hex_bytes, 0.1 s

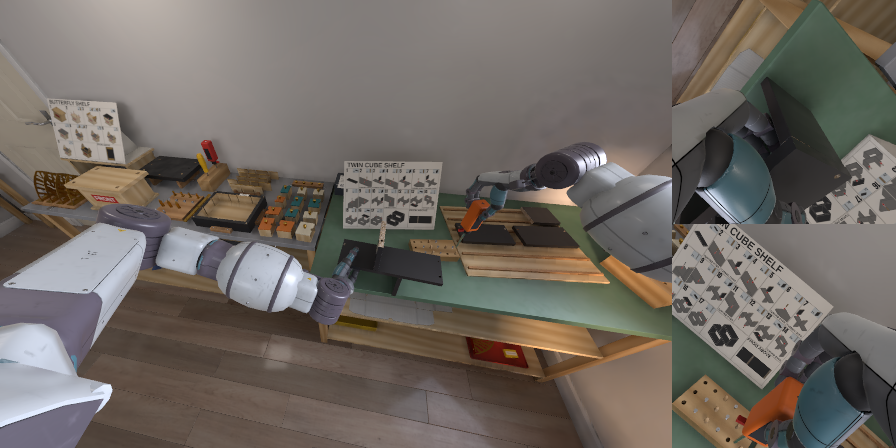R 451 469 536, -1 100 1, -17 -1 98, 35, tips 21 29 153, 31 85 154, 6 85 154. L 62 628 459, 45 0 89, 0 -100 0, 50, tips 21 -23 154, 30 -93 154, 6 -94 154. Base. Camera 755, 0 71 71, 100 0 0

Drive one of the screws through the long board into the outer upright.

8F2869817800800800D36800800800800800800800800800800800800800800800937800800800800800800800800800800800800
